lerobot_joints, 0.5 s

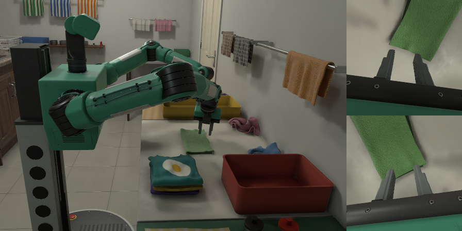R joints 116 24 -119 97 -60 56 -14, 593 -28 104, 3 29 -96, 96 -26 -5, 34. L joints 114 40 -119 92 -59 72 -32, 621 206 106, -8 -21 -97, -96 -25 13, 34. Torso joints 503. Base. Camera 315 -1192 610, 11 93 -34, 99 -10 3
{"right_j1.pos": 116.1, "right_j2.pos": 23.7, "right_j3.pos": -118.6, "right_j4.pos": 97.2, "right_j5.pos": -60.4, "right_j6.pos": 55.6, "right_j7.pos": -14.0, "right_grip.pos": 30, "left_j1.pos": 114.4, "left_j2.pos": 40.0, "left_j3.pos": -118.6, "left_j4.pos": 91.9, "left_j5.pos": -59.4, "left_j6.pos": 72.5, "left_j7.pos": -32.4, "left_grip.pos": 31, "t1.pos": 502.9, "forward.pos": 0.0, "left.pos": 0.0, "turn_left.pos": 0.0}

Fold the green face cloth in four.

{"right_j1.pos": 123.3, "right_j2.pos": 17.2, "right_j3.pos": -125.0, "right_j4.pos": 103.9, "right_j5.pos": -67.1, "right_j6.pos": 44.7, "right_j7.pos": 17.6, "right_grip.pos": 30, "left_j1.pos": 115.6, "left_j2.pos": 36.5, "left_j3.pos": -121.5, "left_j4.pos": 88.9, "left_j5.pos": -57.9, "left_j6.pos": 74.1, "left_j7.pos": -14.3, "left_grip.pos": 31, "t1.pos": 503.1, "forward.pos": 0.0, "left.pos": -0.1, "turn_left.pos": 0.0}
